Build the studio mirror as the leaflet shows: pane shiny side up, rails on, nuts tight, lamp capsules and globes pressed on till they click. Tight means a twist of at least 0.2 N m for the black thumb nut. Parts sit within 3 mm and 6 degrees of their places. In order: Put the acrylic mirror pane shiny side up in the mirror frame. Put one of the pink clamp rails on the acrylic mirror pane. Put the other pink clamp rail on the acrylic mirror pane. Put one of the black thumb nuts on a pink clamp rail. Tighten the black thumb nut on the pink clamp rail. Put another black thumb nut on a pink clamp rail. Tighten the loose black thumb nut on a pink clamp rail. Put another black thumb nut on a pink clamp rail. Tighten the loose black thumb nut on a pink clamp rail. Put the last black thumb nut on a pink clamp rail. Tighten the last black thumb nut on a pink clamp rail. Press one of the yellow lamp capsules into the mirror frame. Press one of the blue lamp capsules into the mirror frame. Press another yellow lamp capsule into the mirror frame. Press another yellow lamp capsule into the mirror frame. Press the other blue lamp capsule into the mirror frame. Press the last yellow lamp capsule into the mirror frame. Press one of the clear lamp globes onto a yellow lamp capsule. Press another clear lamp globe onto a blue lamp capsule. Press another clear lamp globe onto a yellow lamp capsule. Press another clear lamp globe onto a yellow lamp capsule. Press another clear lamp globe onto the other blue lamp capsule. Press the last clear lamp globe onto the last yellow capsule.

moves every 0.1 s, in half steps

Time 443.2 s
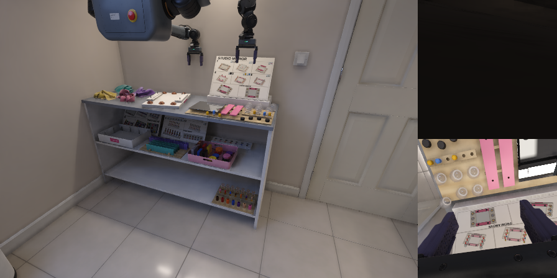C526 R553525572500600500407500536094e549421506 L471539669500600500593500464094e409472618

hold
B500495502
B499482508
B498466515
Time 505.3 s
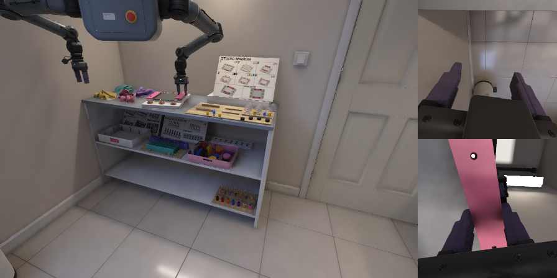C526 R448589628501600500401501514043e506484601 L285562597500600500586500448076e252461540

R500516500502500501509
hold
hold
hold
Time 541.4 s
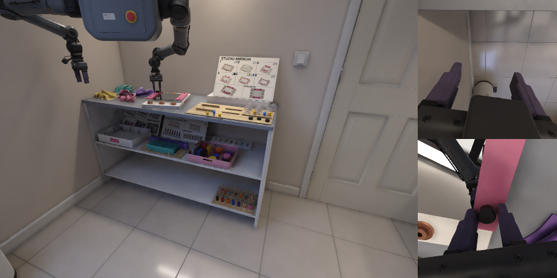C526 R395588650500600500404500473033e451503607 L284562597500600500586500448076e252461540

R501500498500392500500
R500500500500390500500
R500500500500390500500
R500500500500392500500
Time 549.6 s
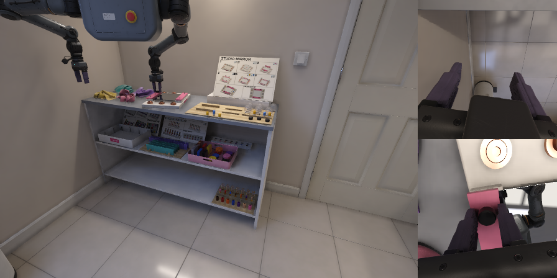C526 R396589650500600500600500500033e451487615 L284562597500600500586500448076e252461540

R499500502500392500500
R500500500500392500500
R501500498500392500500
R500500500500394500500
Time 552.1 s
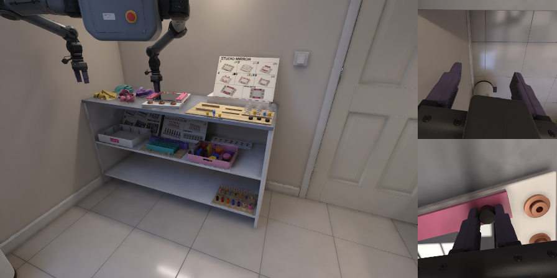C526 R396588650500600500533500594024e448479617 L285562597500600500586500448076e252461540

R499500502502600501500
R498500503502600501500
R498500503500600500500
R498500503500600500500
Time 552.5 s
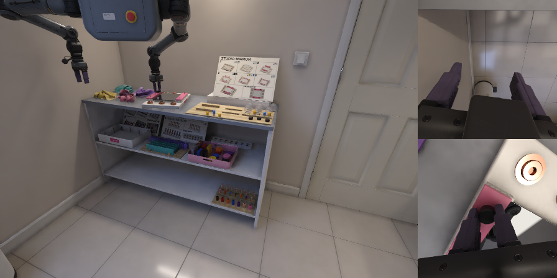C526 R396589650500600500585500553024e450485615 L285562597500600500586500448076e252461540

R499500504502600501500
R499500504503602500500
R500500503501602498500
R500500503500600500500
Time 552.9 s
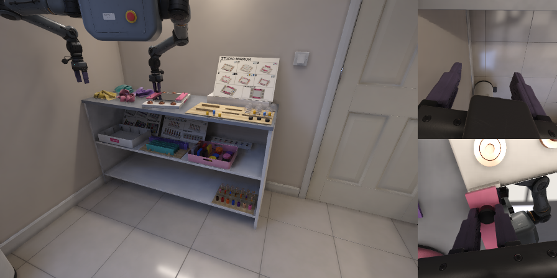C526 R396589650500600500595500470024e451491613 L284562597500600500586500448076e252461540

R500500503500600500500
R500500503501600498500
R500500503501600498500
R500500503500602500500
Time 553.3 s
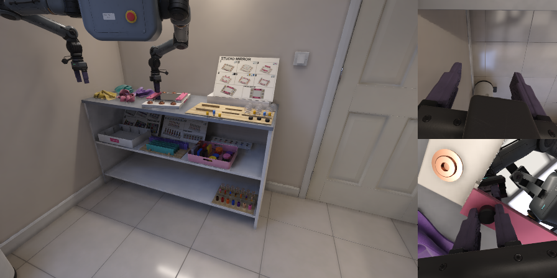C526 R395589650500600500548500412024e452495611 L284562597500600500586500448076e252461540

R500500503500600500500
R502500501500594500500
R502500501500560500500
hold
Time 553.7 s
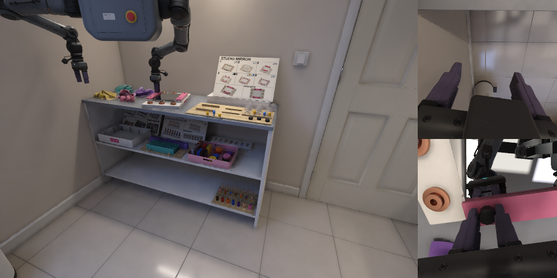C526 R396589650500600500488500401025e452499609 L285562597500600500586500448076e252461540

R499500502500506500500
hold
hold
R499500502500502500513
hold
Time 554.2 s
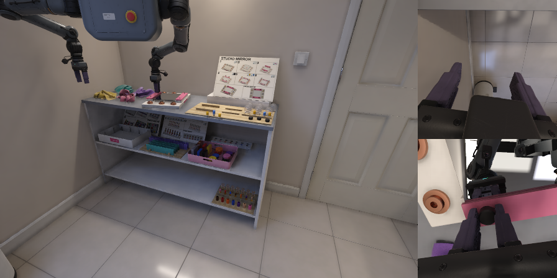C526 R396589650500600499486499401025e452499609 L284562597500600500586500448076e252461540

hold
hold
R498500499500500500500
hold
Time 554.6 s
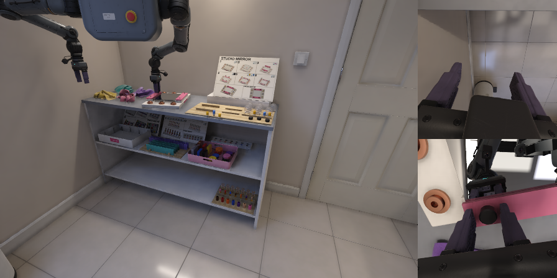C526 R396589650500600500486500401038e452499609 L284562597500600500586500448076e252461540

hold
hold
R503482500
R508462496500498500500e525480513
R526452484502492501500e552468520
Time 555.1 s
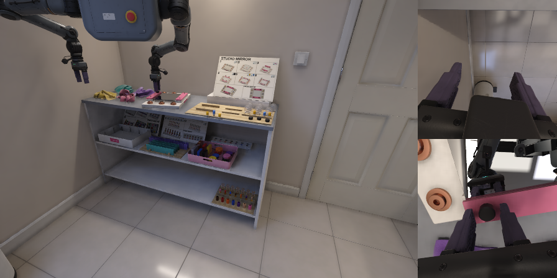C526 R396585650500600500486500401038e454497610 L284562597500600500586500448076e252461540

R543454469500486500500e575466516
R561472455498482499500e585464511
R572490446498478499500e593460507
R581500437498476499500e598466496
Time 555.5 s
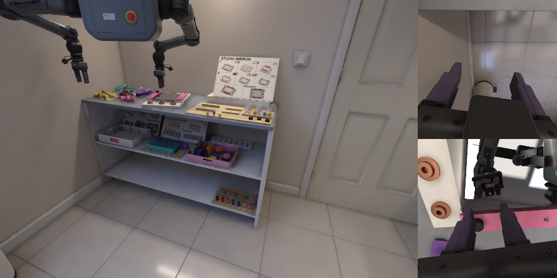C526 R409578641500600501499501400038e472489613 L284562597500600500586500448076e252461540

R586502433497474500500e599482481
R586502433499472502500e597492470
R586500436500472500500
R586500436498474499500
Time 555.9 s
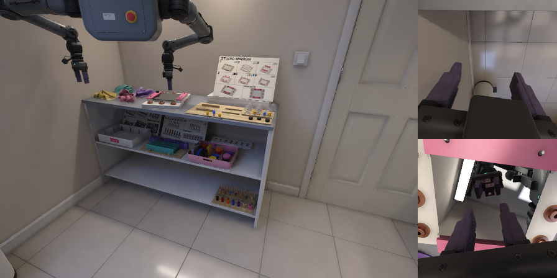C526 R428578627500600501520501402038e494486608 L285562597500600500586500448076e252461540

R585500435498474499500
R585502435500474500500
R585502435500474500500
R588500434498474499500
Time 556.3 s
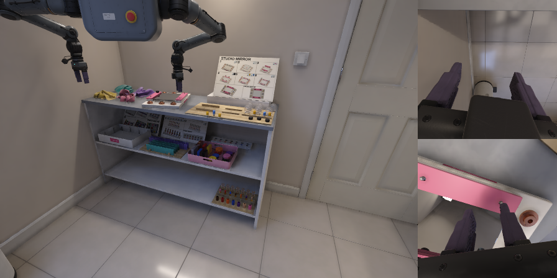C526 R444578614500600501537501407038e513484596 L284562597500600500586500448076e252461540

R586500436499474502500
R585502435499474502500
R585500435498474499500e570468417
R584500437500474500500e559464412
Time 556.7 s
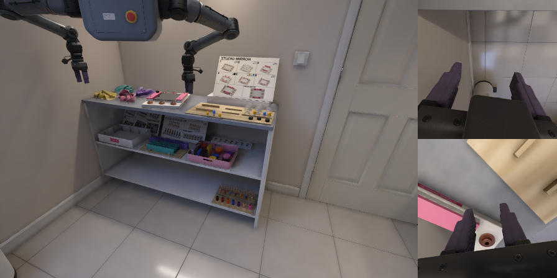C526 R463578600500600500555500416038e530478578 L285562597500600500586500448076e252461540

R586500436500474500500
R586500433500474500500
R585500435500474500500
R586500436500474500500
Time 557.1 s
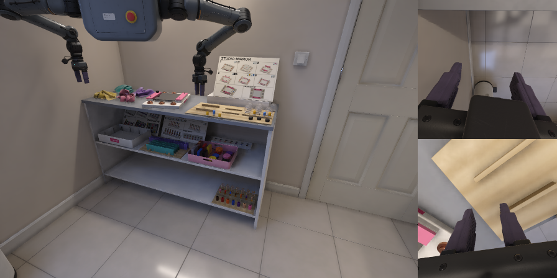C526 R483578586500600500570500429038e542470555 L284562597500600500586500448076e252461540

R586500436500472500500
R586500433500472500500
R585500435500474500500
R586500436500474500500
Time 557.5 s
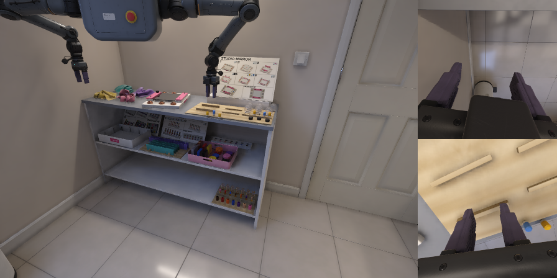C526 R504578570500600500584500446038e545458532 L284562597500600500586500448076e252461540

R586500436500472500500e489452419
R585500435500472500500e484458425
R584500437500474500500e483458434
R585500435500474500500e482462449
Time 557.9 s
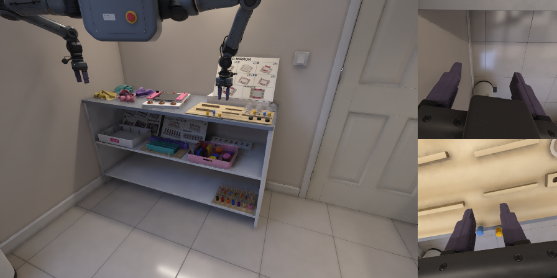C526 R521578558500600500593500463038e542448515 L284562597500600500586500448076e252461540

R586500436500474500500e483468461
R586500436500474500500e485470470
R584500437500474500500e487476476
R572500443500476500500
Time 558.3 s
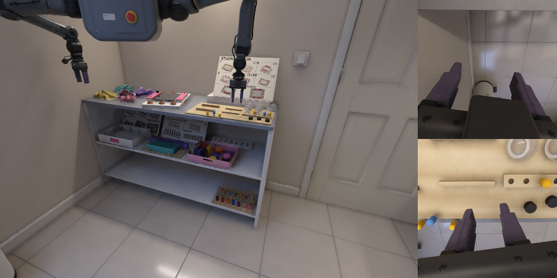C526 R542578542500600500599500484038e538441508 L284562597500600500586500448076e252462540

R561500455500480500500
R550500464500486500500
R542502468500488500500
R537506472500488500500
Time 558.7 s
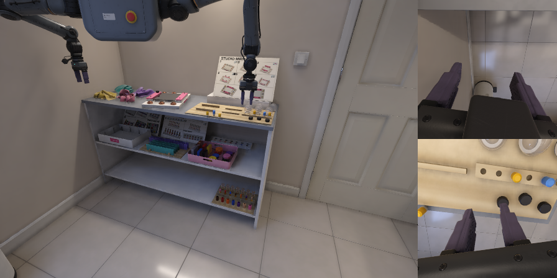C526 R554578533500600500600500497038e538439507 L284562597500600500586500448076e252461540

R534510473500490500500
R527512480500492500500
R516514487
R508510496500498500500
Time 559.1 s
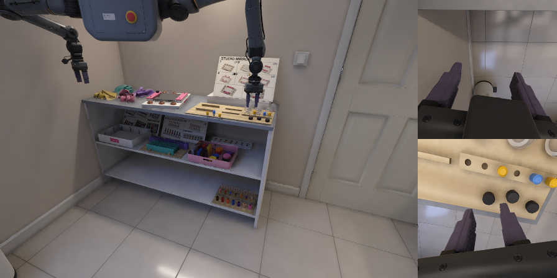C526 R560581529500600500600500503038e539441509 L285562597500600500586500448076e252461540

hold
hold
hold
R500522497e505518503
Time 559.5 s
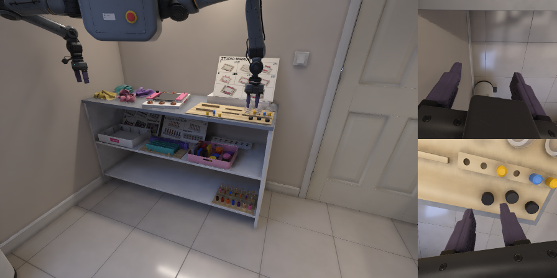C526 R560582529500600500600500503038e539441510 L285562597500600500586500448076e252461540

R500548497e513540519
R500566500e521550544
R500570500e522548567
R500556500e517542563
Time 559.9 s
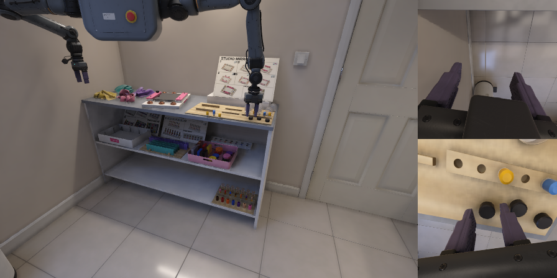C526 R560596529499600500600501503038e543451519 L284562597500600500586500448076e252461540

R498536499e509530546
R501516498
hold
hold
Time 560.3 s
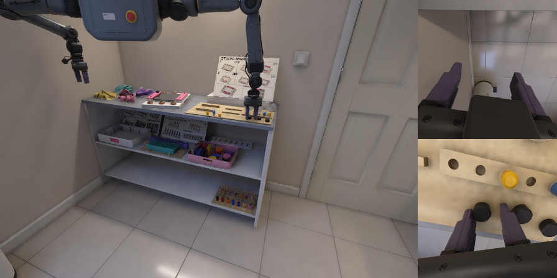C526 R560599528499600500600501503038e544455525 L284562597500600500586500448076e252461540

hold
hold
R498482499
R498462499e495466482
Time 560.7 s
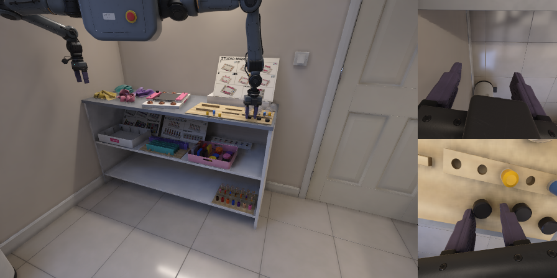C526 R560596528500600500600500503038e544454524 L284562597500600500586500448076e252461540

R501450498
R502450501
R502460501
R500468500500500500500
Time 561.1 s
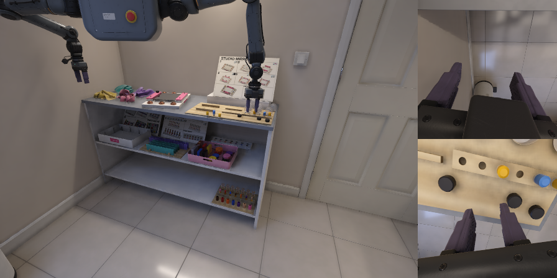C526 R560587528500600500600500503038e542445519 L284562597500600500586500448076e252461540

R499472502
R497474500
R497474500
R498474503
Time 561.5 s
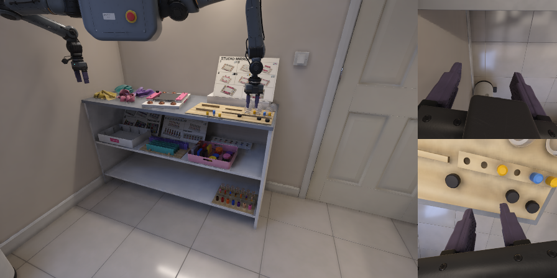C526 R560581528500600500600500503038e540439515 L284562597500600500586500448076e252461540

R495482504
R491494509
R491508506
R495516504
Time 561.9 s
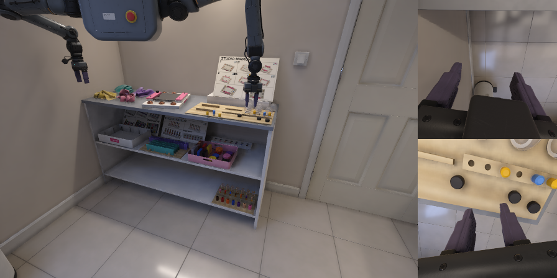C526 R558580530500600500600500503038e540438515 L284562597500600500586500448076e252461540

R499512502
hold
R501500498
hold
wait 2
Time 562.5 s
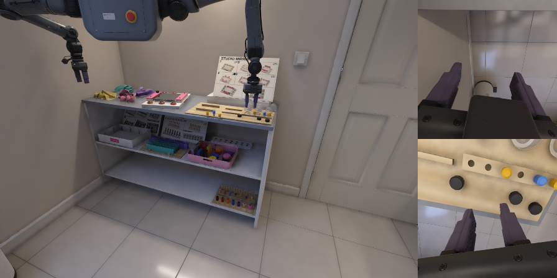C526 R558581530500600500600500503038e540439516 L284562597500600500586500448076e252461540

R484500513500504500500
R464500526500506500500
R450504536500508500500e499502494
R448508539500510500500
